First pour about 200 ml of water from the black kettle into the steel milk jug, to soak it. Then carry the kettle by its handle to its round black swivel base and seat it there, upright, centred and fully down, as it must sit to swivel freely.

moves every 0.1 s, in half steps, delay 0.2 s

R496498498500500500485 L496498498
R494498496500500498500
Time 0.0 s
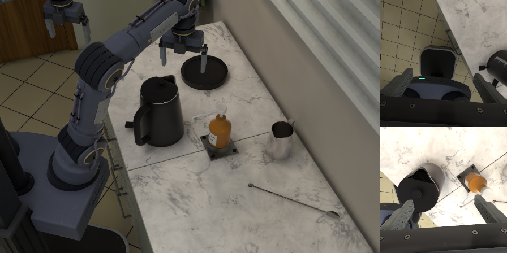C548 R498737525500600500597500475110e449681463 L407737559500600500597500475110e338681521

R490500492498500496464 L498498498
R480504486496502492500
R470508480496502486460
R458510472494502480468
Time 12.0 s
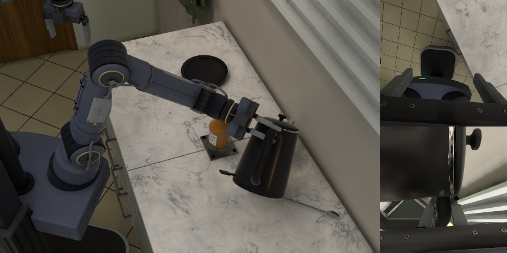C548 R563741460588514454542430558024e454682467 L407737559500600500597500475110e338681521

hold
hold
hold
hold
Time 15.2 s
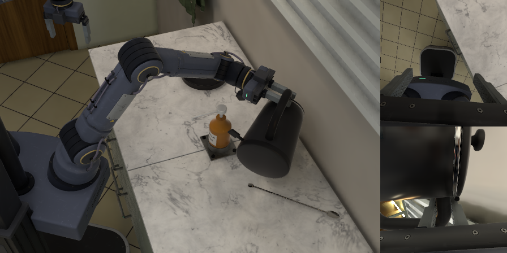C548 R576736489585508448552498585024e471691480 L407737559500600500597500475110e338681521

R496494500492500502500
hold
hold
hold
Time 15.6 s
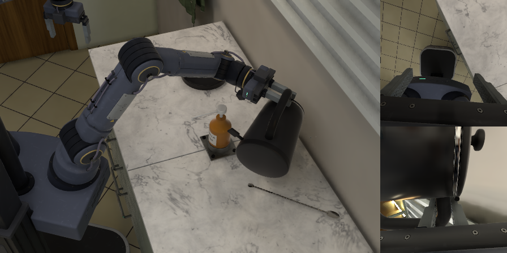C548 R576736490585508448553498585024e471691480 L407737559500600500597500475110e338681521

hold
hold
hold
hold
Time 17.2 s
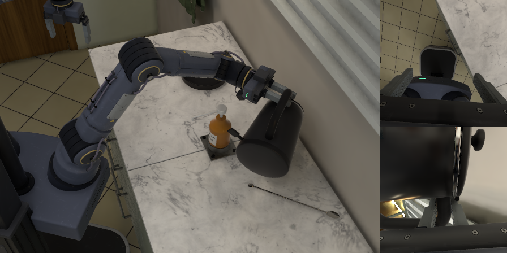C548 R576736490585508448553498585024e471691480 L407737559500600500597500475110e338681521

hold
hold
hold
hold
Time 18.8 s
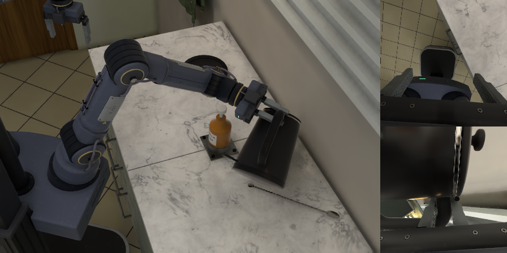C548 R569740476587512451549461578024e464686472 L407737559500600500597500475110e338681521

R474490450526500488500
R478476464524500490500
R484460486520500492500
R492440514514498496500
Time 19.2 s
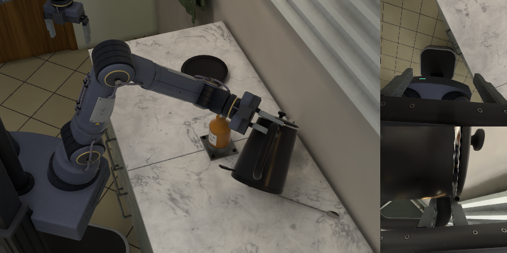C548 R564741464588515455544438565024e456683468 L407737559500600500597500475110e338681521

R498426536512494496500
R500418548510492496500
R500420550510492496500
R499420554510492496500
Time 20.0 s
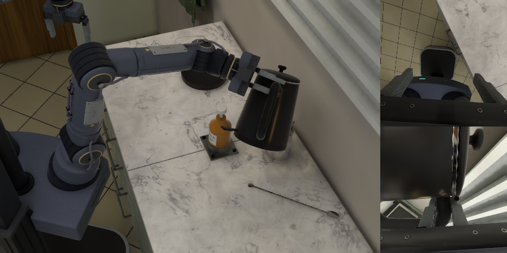C548 R564716479592519465537425555024e445680462 L407737559500600500597500475110e338681521

R481464576514490496500
R477476580514490496500
R473488580514490496500
R469504580514490496500
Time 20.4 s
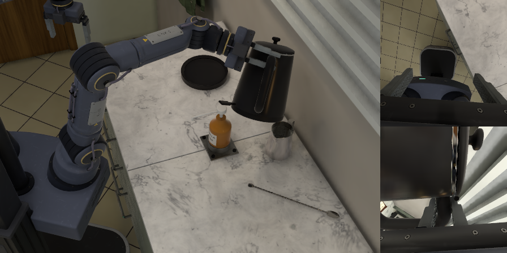C548 R561706498594521474532419549024e447681462 L407737559500600500597500475110e338681521

R465514578512490496500
R463524578514490498500
R463530574516492498500
R463534570514492498500
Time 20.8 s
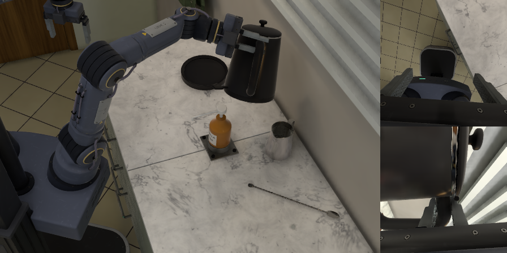C548 R556707514596520482526414544024e451682464 L407737559500600500597500475110e338681521

R463538570514490498500
R463538566514490500500
R461538564514492500500
R459540564514492498500
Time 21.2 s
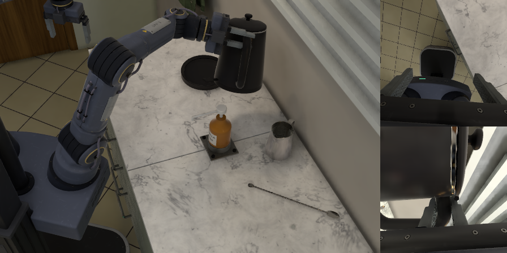C548 R548717532598520491522409535024e456683469 L407737559500600500597500475110e338681521

R461544564516490498500
R461544564516490498500
R459544564514492500500e534522544
R459544564514492500500e534524546
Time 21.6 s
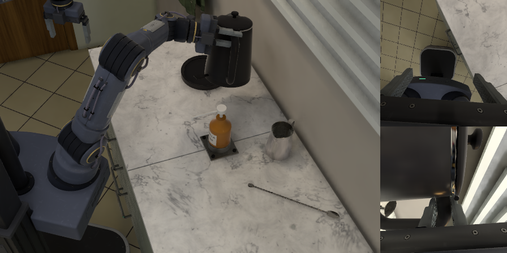C548 R541727546598519499518406528024e461685476 L407737559500600500597500475110e338681521

R461546564516490500500
R457546568518490498500
R457546566516490498500
R459544560516490500500
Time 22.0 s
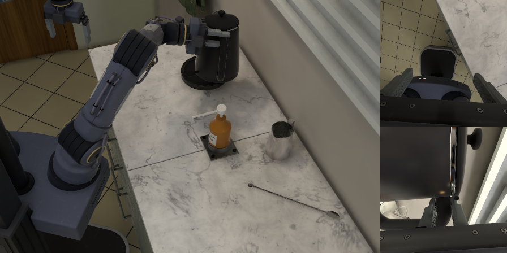C548 R533739561598517507516403520024e468690486 L407737559500600500597500475110e338681521

R463544554514490500500
R468540542512492500500
R480534526510496500500
R488522512
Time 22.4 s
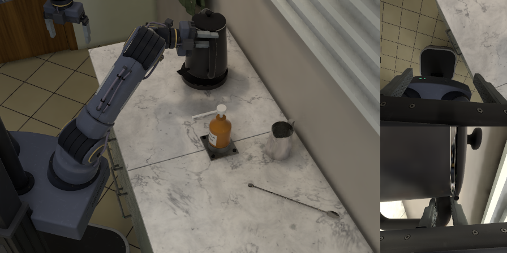C548 R525750574598515515513402512024e472696498 L407737559500600500597500475110e338681521

R494510502
R496502498
hold
hold
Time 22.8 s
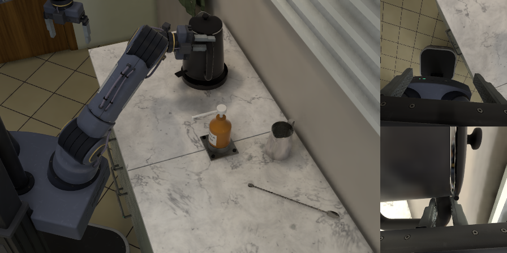C548 R523755577598515516513401511024e474700504 L407737559500600500597500475110e338681521

hold
R496492498506500498500
R496492498508500498500
hold
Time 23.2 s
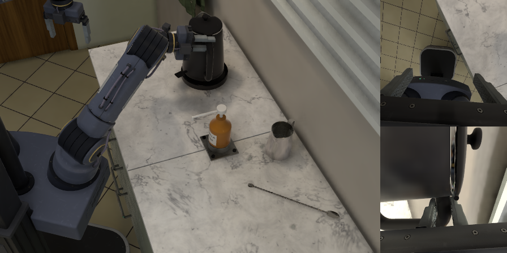C548 R524755577598515516513401511024e474700504 L407737559500600500597500475110e338681521

R496492498508500500500
hold
hold
hold
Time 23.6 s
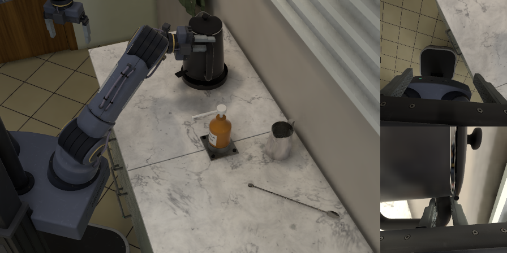C548 R523755577598514517513401509024e474700504 L407737559500600500597500475110e338681521

hold
hold
hold
hold
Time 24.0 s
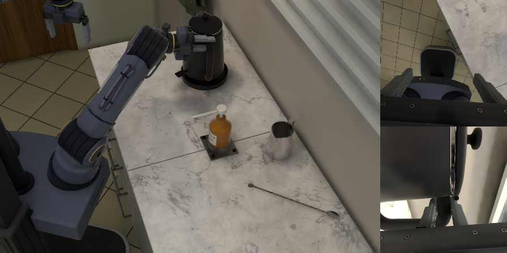C548 R523755576598514517513401509024e474700504 L407737559500600500597500475110e338681521

hold
hold
hold
hold
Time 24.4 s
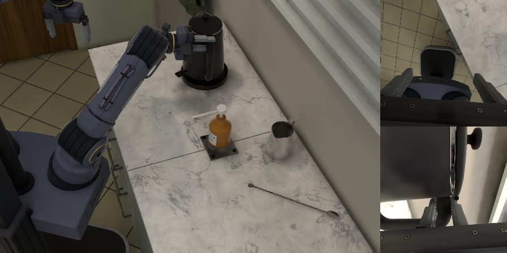C548 R523755576598514517513401509024e474700504 L407737559500600500597500475110e338681521

hold
hold
hold
hold
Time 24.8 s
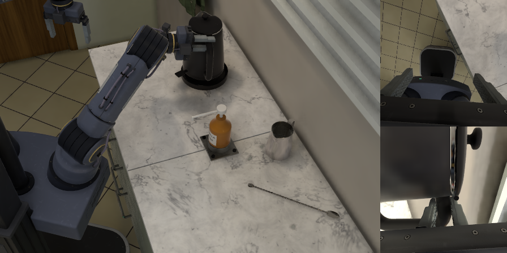C548 R523755576598514517513401509024e474700504 L407737559500600500597500475110e338681521

hold
hold
hold
hold
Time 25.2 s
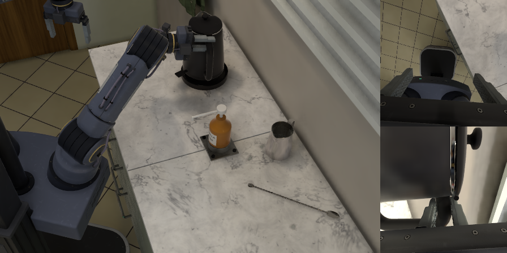C548 R523755576598514517513401509024e474700504 L407737559500600500597500475110e338681521

hold
hold
hold
hold
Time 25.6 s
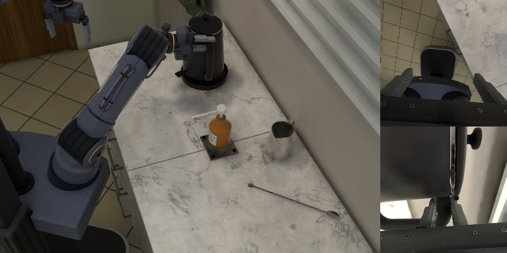C548 R523755576598514517513401509024e474700504 L407737559500600500597500475110e338681521

R498496498
R498502498
R498508498506500498500
R498510498
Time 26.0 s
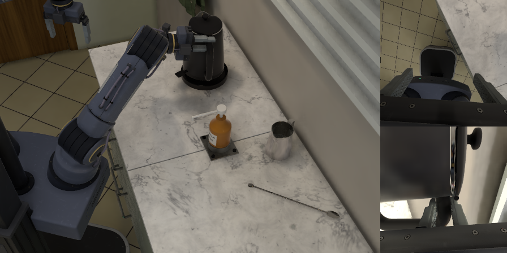C548 R524756576598514517513401509024e474700504 L407737559500600500597500475110e338681521

R498510498504500498500
R498508496
R496506498
R496504498
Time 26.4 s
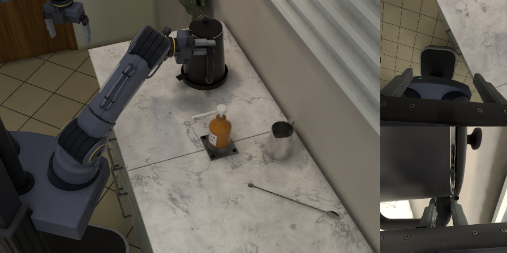C548 R524759576598513517511401509024e475702506 L407737559500600500597500475110e338681521

R496502498
R496498498
R496498498
hold
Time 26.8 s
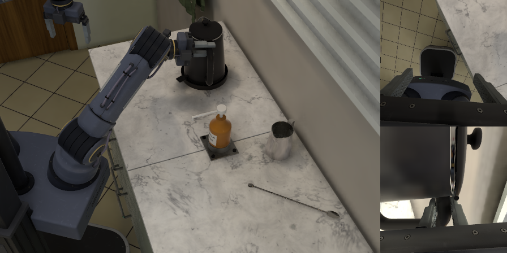C548 R524761576598512517511401508024e475703507 L407737559500600500597500475110e338681521

hold
hold
R498494498504500500500
hold
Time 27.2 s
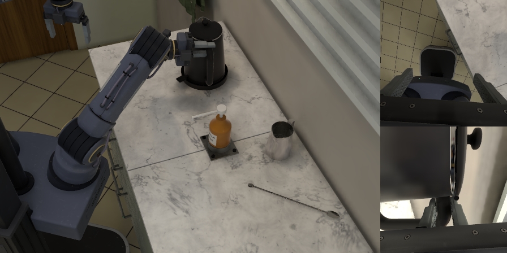C548 R524761576598512517511401508024e475703507 L407737559500600500597500475110e338681521

hold
R496494498
hold
hold
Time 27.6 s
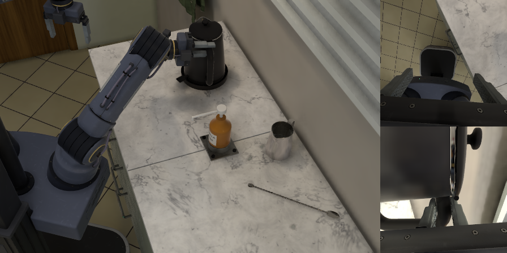C548 R524761576598512517511401508024e475703507 L407737559500600500597500475110e338681521

hold
hold
hold
hold
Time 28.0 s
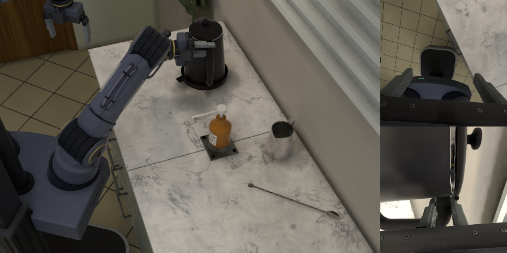C548 R524761576598512517511401508024e475703507 L407737559500600500597500475110e338681521

hold
hold
hold
R498498498500500500532
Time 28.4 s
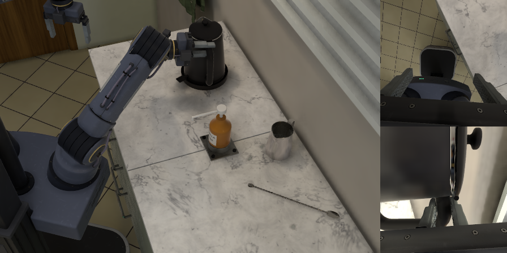C548 R524761576598512517511401508024e475703507 L407737559500600500597500475110e338681521

hold
hold
hold
hold
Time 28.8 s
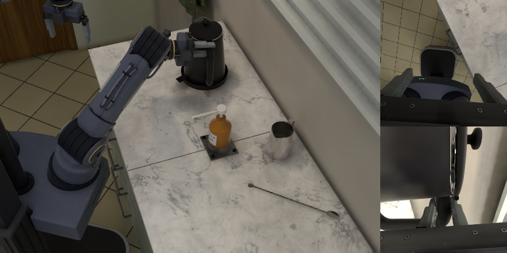C548 R524761576598512517511401508024e475703507 L407737559500600500597500475110e338681521

hold
hold
R496498498
R492498498
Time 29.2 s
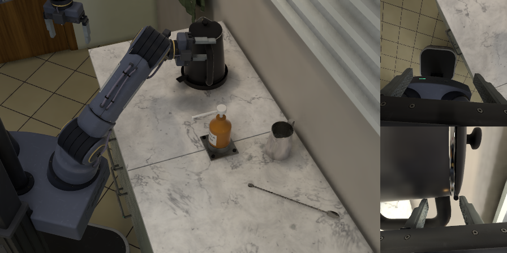C548 R524761576598512517511401508056e475703507 L407737559500600500597500475110e338681521

R482498496
R466496494498500502500
R446492491498500500503
R432488487500500500504
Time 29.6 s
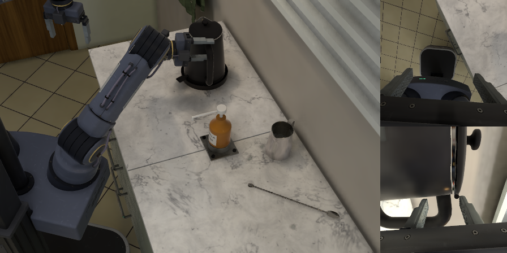C548 R522761576598512517511401508056e475703508 L407737559500600500597500475110e338681521

R428488485
R438490487
R454492490
R472494492
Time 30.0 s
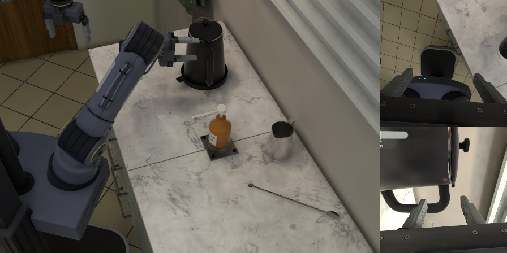C548 R508759574598513517511401509060e471700508 L407737559500600500597500475110e338681521

hold
hold
hold
hold
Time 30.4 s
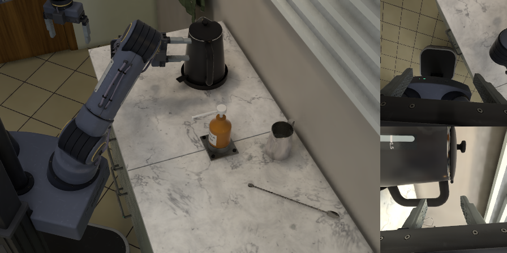C548 R503759573598513517511401509060e469699509 L407737559500600500597500475110e338681521

hold
R500500500
hold
R498500500
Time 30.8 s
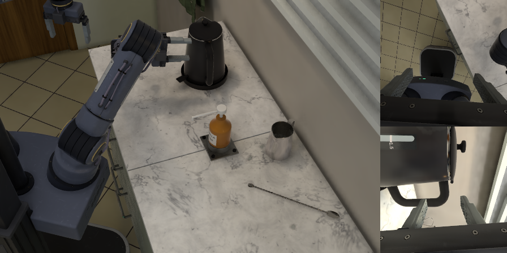C548 R503759573598513517511401509060e469699509 L407737559500600500597500475110e338681521

hold
R498498498
hold
hold
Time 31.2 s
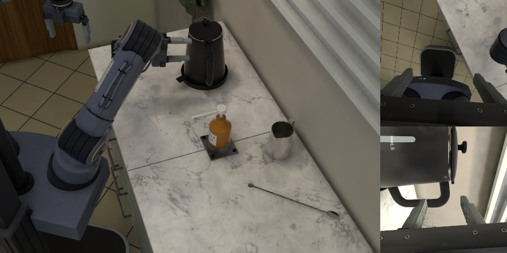C548 R503759573598513517511401509060e469700509 L407737559500600500597500475110e338681521

hold
hold
hold
hold
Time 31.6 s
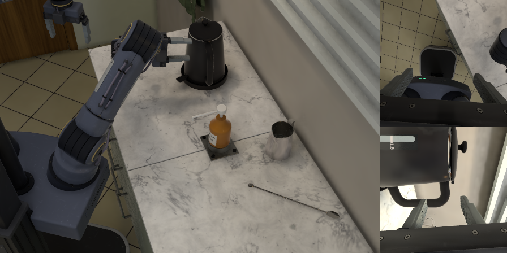C548 R503759573598513517511401509060e469700509 L407737559500600500597500475110e338681521

hold
hold
hold
hold
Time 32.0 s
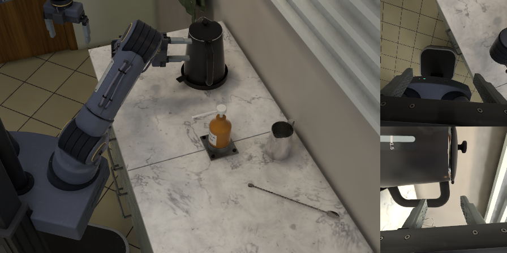C548 R503759573598513517511401509060e469700509 L407737559500600500597500475110e338681521

hold
hold
hold
hold
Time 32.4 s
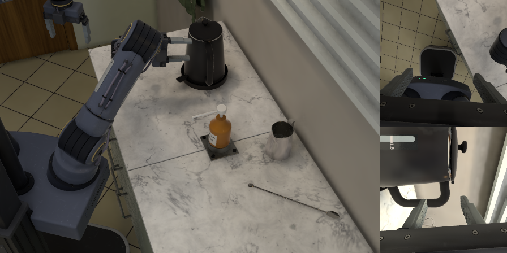C548 R503759573598513517511401509060e469700509 L407737559500600500597500475110e338681521

hold
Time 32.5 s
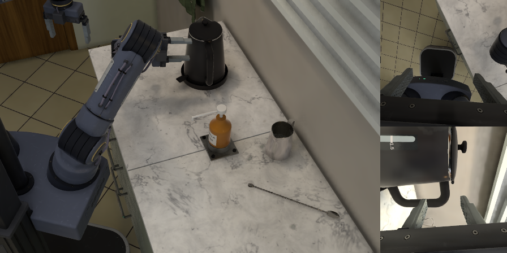C548 R503759573598513517511401509060e469700509 L407737559500600500597500475110e338681521

hold
hold
hold
hold
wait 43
done
